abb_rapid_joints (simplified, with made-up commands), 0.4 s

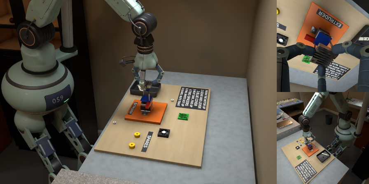R joints -15 24 101 1 47 -99, 459 138 146, -2 5 -100, -39 92 5, 40, tips 0 -25 133, 27 12 133, -27 12 133. Torso joints 251. Base. Camera 1110 -698 717, -56 67 -49, 78 63 -3
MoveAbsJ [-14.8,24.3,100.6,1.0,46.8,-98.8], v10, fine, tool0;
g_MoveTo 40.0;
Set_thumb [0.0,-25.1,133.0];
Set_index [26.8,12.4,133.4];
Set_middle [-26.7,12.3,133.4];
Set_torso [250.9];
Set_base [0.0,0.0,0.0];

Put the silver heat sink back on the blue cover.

MoveAbsJ [-14.7,24.7,101.1,1.0,46.2,-98.9], v20, fine, tool0;
g_MoveTo 25.1;
Set_thumb [0.0,-21.9,131.8];
Set_index [8.8,9.0,125.2];
Set_middle [-7.7,10.3,124.4];
Set_base [-0.1,0.1,0.0];
